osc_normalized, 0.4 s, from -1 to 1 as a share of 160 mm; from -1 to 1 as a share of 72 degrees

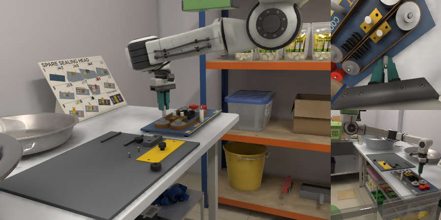R 814 -333 65, 0 0 -100, 49 87 0, 14. Base. Camera 206 779 348, 46 -86 -23, -88 -47 -4

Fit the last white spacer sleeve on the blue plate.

[0.000, 0.000, -0.027, 0.000, 0.000, 0.000, 0.49, 0.000, 0.000, 0.000]
